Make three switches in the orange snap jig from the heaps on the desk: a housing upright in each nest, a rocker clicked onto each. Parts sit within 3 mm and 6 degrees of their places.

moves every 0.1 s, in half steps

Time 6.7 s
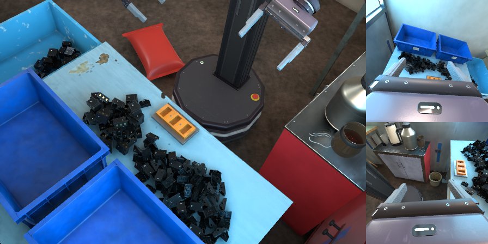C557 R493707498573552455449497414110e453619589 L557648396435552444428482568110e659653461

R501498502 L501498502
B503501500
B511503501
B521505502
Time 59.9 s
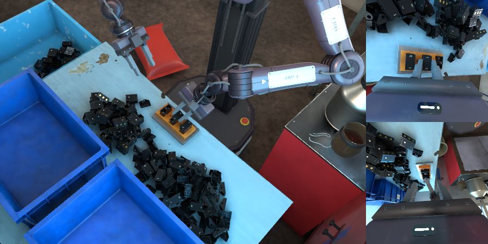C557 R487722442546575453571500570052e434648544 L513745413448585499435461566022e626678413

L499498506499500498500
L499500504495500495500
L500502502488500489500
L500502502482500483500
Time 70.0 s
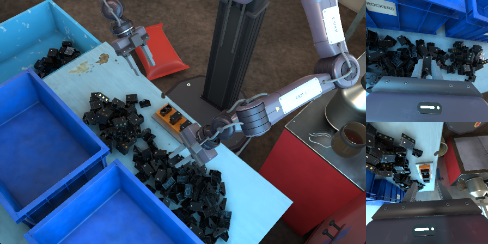C557 R487722442546575453571500570052e434648544 L510733368440579488443469576022e620675407

L490480598495492505500
L490488598495492505500
L491494599497492505500
L491498599497490503500
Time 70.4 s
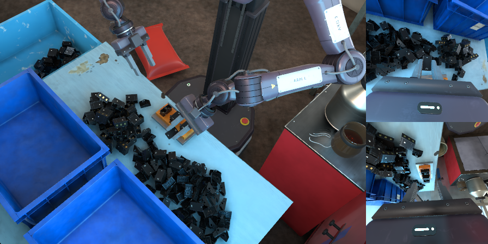C557 R487722442546575453571500570052e434648544 L508731390439577481439469573022e627677413

L490502598495490503500
L489512600495492505500
L490518597495492505500
L492526589497490505500
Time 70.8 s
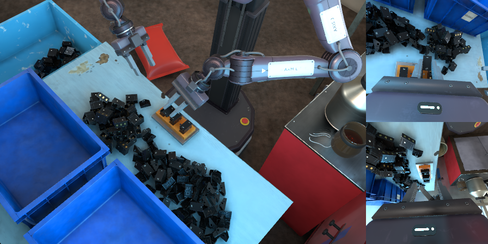C557 R487722442546575453571500570052e434648544 L506734411438574474435470570022e629682420

L493534577497492503500
L497534551498494501500
L500528525498496501500
L500518508
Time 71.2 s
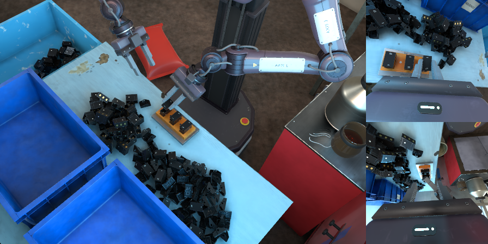C557 R487722443546575453571500570052e434648544 L505741421439573471433470568022e627686424

hold
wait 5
L502500500
hold
hold
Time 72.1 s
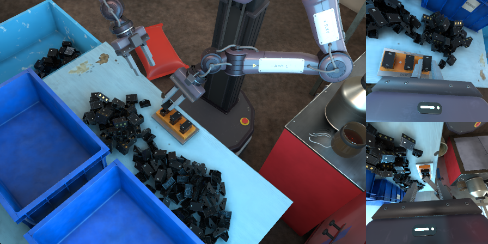C557 R487722442546575453571500570052e434648544 L505742421438573471433470568022e627686425

L502506499507502506500
L502514499514504510500
L502514499513502507500
L502510500
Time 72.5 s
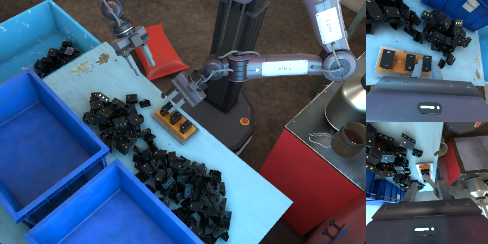C557 R487722442546575453571500570052e434648544 L505744420435572477435462566022e629685425

L499506506
L496502507
L499498506497500497500
L500498502495500495500
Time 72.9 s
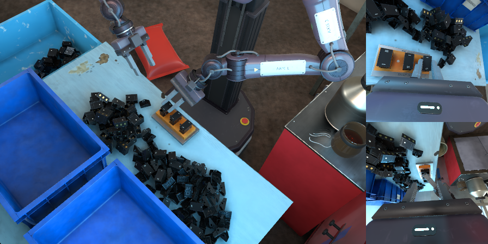C557 R487722442546575453571500570052e434648544 L504745421436573476435464566022e628686425

L500500502488500489500
L500502502482500483500
L497502503476500480500
L499502504477500478500
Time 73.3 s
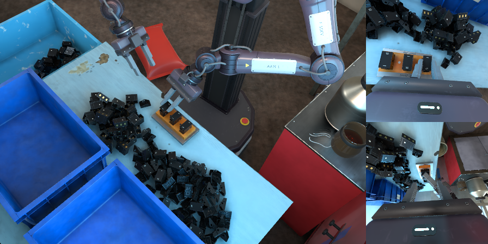C557 R487722442546575453571500570052e434648544 L504746422445576466431483571022e622688424

L501504504477500478500
L501506502480500481500
L502508500489500487500
L504508499
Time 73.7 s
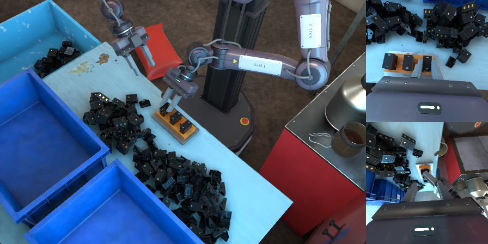C557 R487722442546575453571500570052e434648544 L503747422455578457430500572022e611689419

L504504501
L504506501500500500500
hold
hold
L504510501
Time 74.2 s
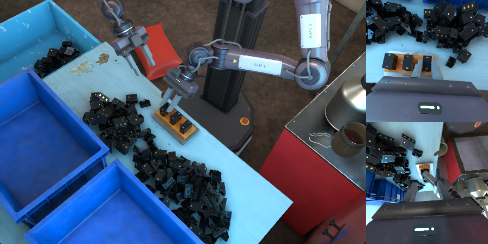C557 R487722443546575453571500570052e434648544 L504747422455578456430499572022e611689419

L504516501e503508513
L504522501
L504526501
L504526501
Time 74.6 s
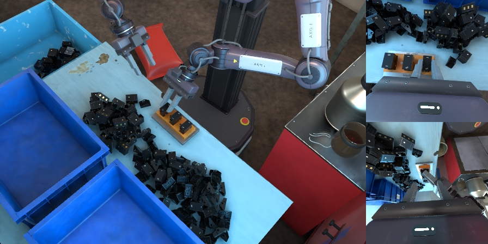C557 R487722443546575453571500570052e434648544 L504747421454577456430499571022e611690420

hold
L504516501
L504506501
L504498501
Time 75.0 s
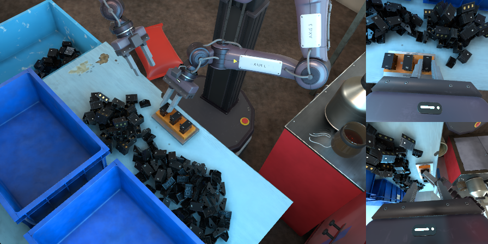C557 R487722443546575453571500570052e434648544 L504747421454577456430499571022e611690419

L504492501
L503490503
L501490502
hold
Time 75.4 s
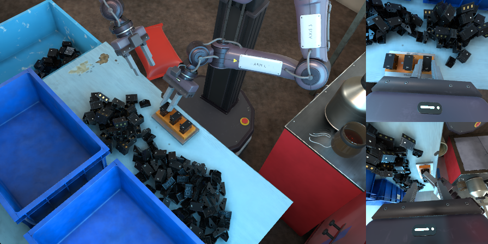C557 R487722442546575453571500570052e434648544 L504746422455578457430500572022e611689419

hold
hold
L502504500
L503508503
L503508503
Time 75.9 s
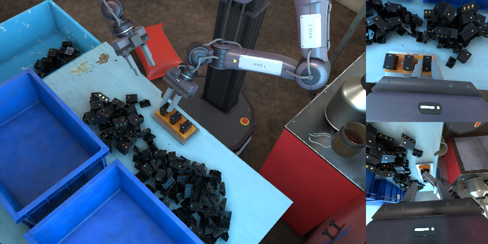C557 R487722442546575453571500570052e434648544 L504747421455578457430500572022e611689419

L502506500
hold
hold
L502504500500500500511
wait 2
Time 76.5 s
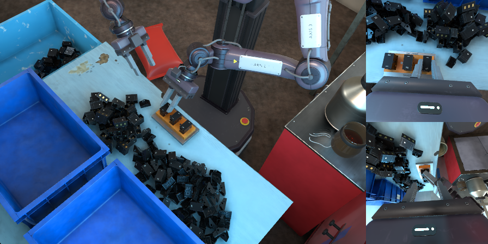C557 R487722443546575453571500570052e434648544 L504747421455578456430499572022e611689419

hold
hold
hold
L501498502
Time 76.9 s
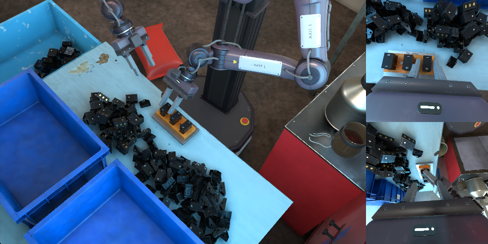C557 R487722442546575453571500570052e434648544 L504748421455578457430500572033e611690420

hold
hold
hold
L507478504
L514458501
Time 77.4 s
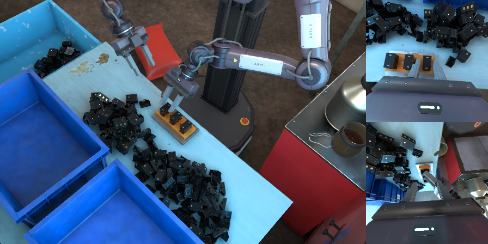C557 R487722442546575453571500570052e434648544 L504745422455578457430499572033e612689419

L529456483503506497500
L543462459503510495500
L553472447503512495500
L553482445503512495500e570496557
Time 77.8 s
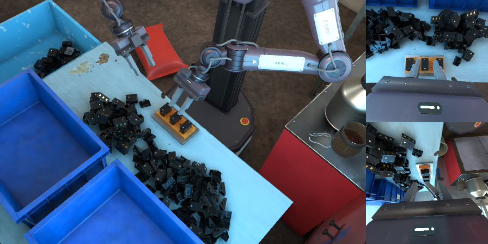C557 R487722442546575453571500570052e434648544 L514737413455581462436500577033e626686425

L554490441504512493500e548502553
L554488435504514493500
L560488433506514491500
L563488429506514491500
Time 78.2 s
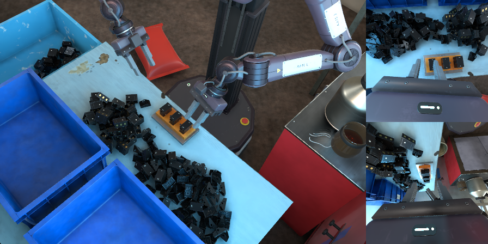C557 R487722442546575453571500570052e434648544 L524735400455584469443500582033e635687434

L563488431504514491500
L558488434504514491500
L549488444504512493500
L535490459503508495500e502484478
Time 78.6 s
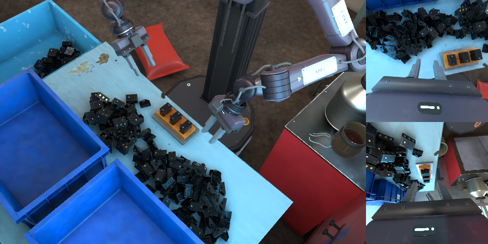C557 R487722442546575453571500570052e434648544 L538733385458588477452500588033e637681428

L520494476503506497500e497494487
L508496492
hold
hold
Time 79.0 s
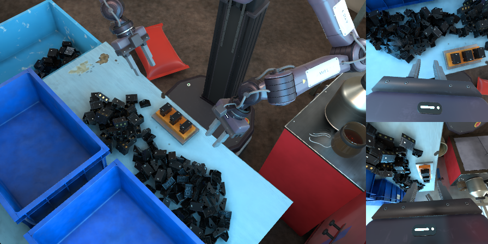C557 R487722442546575453571500570052e434648544 L539732383458588479454500589033e637680427

hold
hold
hold
hold
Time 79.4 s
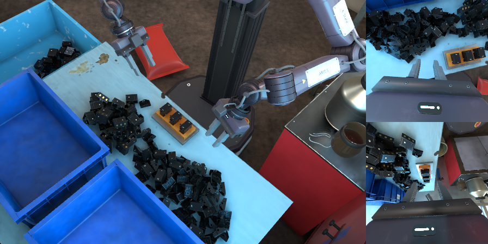C557 R487722442546575453571500570052e434648544 L539732383458588479454500589033e637680427

hold
hold
hold
hold
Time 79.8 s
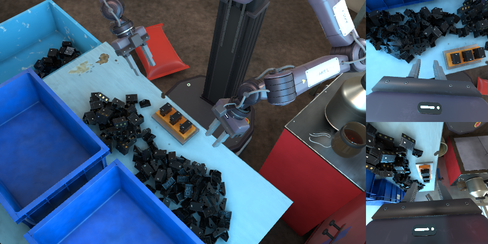C557 R487722442546575453571500570052e434648544 L539732383458588479454500589033e637680427

done
